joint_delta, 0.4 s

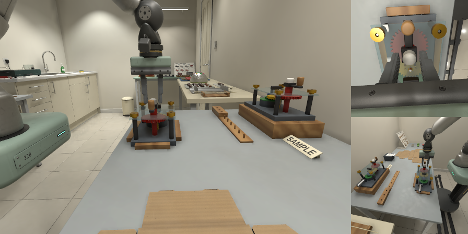R joints -74 29 -65 124 35 49 77, 415 135 930, 0 0 -100, -100 0 0, 32. Torso joints 492. Base. Camera 451 -409 1029, 5 96 -28, 100 -6 -1

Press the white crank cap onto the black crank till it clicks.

R492494491497491507507499 B500500500
